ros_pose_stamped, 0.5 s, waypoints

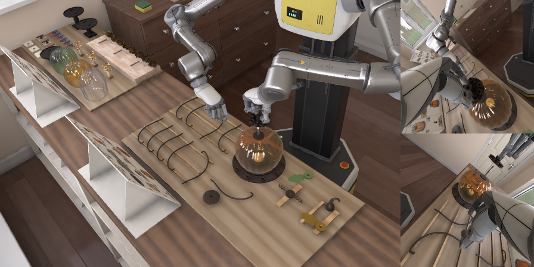R 520 -143 885, 0 2 -100, 21 98 2, 28, tips 15 20 122, 17 81 123, 7 47 80, -11 44 71. L 556 73 1019, 1 0 -100, 34 94 0, 8, tips 17 -33 122, 19 -67 124, 7 -48 68, -11 -46 60. Base. Camera 1386 620 1903, -51 -51 -69, -63 77 -10
right_pose: {position: {x: 0.5200, y: -0.1430, z: 0.8849}, orientation: {x: -0.105, y: -0.994, z: -0.012, w: 0.002}}
right_gripper: {position: 0.0282}
right_thumb: {thumb_x: 0.0146, thumb_y: 0.0197, thumb_z: 0.1221}
right_index: {index_x: 0.0170, index_y: 0.0810, index_z: 0.1234}
right_middle: {middle_x: 0.0068, middle_y: 0.0470, middle_z: 0.0801}
right_ring: {ring_x: -0.0111, ring_y: 0.0436, ring_z: 0.0712}
left_pose: {position: {x: 0.5558, y: 0.0733, z: 1.0194}, orientation: {x: 0.171, y: 0.985, z: 0.000, w: 0.003}}
left_gripper: {position: 0.0085}
left_thumb: {thumb_x: 0.0168, thumb_y: -0.0330, thumb_z: 0.1219}
left_index: {index_x: 0.0190, index_y: -0.0669, index_z: 0.1236}
left_middle: {middle_x: 0.0072, middle_y: -0.0485, middle_z: 0.0676}
left_ring: {ring_x: -0.0107, ring_y: -0.0462, ring_z: 0.0601}
base: {forward: 0.0000, left: 0.0000, turn_left: 0.000}

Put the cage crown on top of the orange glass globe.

right_pose: {position: {x: 0.5200, y: -0.1430, z: 0.8849}, orientation: {x: -0.105, y: -0.994, z: -0.011, w: 0.002}}
right_gripper: {position: 0.0285}
right_thumb: {thumb_x: 0.0145, thumb_y: 0.0193, thumb_z: 0.1221}
right_index: {index_x: 0.0170, index_y: 0.0805, index_z: 0.1234}
right_middle: {middle_x: 0.0068, middle_y: 0.0470, middle_z: 0.0799}
right_ring: {ring_x: -0.0111, ring_y: 0.0438, ring_z: 0.0706}
left_pose: {position: {x: 0.5599, y: 0.0713, z: 1.0072}, orientation: {x: 0.158, y: 0.987, z: 0.007, w: 0.000}}
left_gripper: {position: 0.0000}
left_thumb: {thumb_x: 0.0188, thumb_y: -0.0460, thumb_z: 0.1179}
left_index: {index_x: 0.0210, index_y: -0.0538, index_z: 0.1178}
left_middle: {middle_x: 0.0072, middle_y: -0.0483, middle_z: 0.0682}
left_ring: {ring_x: -0.0107, ring_y: -0.0454, ring_z: 0.0607}
base: {forward: -0.0002, left: -0.0002, turn_left: 0.000}
